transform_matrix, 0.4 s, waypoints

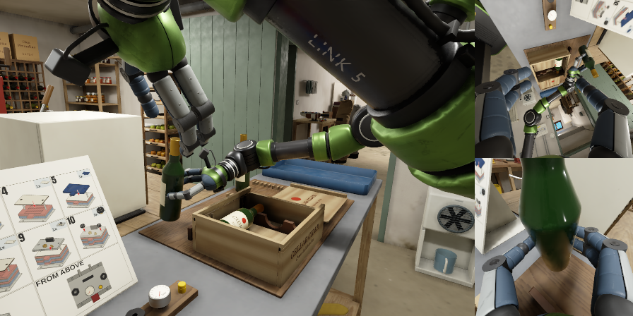R 735 -272 145, 94 9 -31, 16 -97 18, 53, tips 0 -35 144, 12 35 146, -12 35 147. L 615 116 371, -3 -60 -80, 76 -53 38, 70, tips 0 44 145, 12 -43 147, -12 -43 147. Base. Camera 509 452 408, 7 -97 -23, -100 -7 2
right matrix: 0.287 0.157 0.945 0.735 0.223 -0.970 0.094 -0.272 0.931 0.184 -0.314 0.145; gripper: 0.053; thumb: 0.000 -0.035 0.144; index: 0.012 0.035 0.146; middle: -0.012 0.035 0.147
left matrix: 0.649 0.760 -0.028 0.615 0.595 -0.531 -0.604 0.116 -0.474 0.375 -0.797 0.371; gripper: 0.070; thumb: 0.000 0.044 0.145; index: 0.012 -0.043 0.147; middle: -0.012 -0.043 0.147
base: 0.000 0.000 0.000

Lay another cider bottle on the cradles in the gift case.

right matrix: -0.100 0.364 0.926 0.682 0.569 -0.742 0.353 -0.256 0.816 0.562 -0.133 0.173; gripper: 0.038; thumb: 0.000 -0.008 0.137; index: 0.012 0.013 0.141; middle: -0.012 0.013 0.142
left matrix: 0.649 0.760 -0.028 0.615 0.596 -0.531 -0.603 0.116 -0.473 0.375 -0.797 0.371; thumb: 0.000 0.043 0.146; index: 0.012 -0.044 0.147; middle: -0.012 -0.044 0.147
base: -0.001 0.000 0.001
